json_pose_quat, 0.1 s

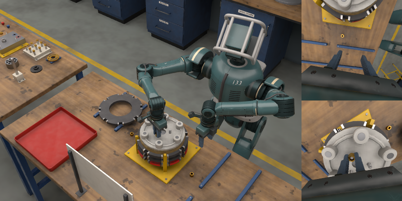R 502 -145 187, 0 0 -100, -26 -96 0, 18. L 421 91 232, 0 1 -100, -100 9 0, 58. Base. Camera 1380 627 1490, -54 -50 -68, -65 76 -3
{"right": {"position": [0.502, -0.145, 0.187], "rotation": [0.001, 0.991, -0.134, 0.001], "gripper": 0.018}, "left": {"position": [0.421, 0.091, 0.232], "rotation": [0.005, -0.676, 0.737, 0.002], "gripper": 0.058}, "base": [0.000, 0.000, 0.000]}

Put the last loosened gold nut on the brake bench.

{"right": {"position": [0.500, -0.144, 0.187], "rotation": [0.004, 0.994, 0.106, -0.002], "gripper": 0.000}, "left": {"position": [0.420, 0.091, 0.232]}}
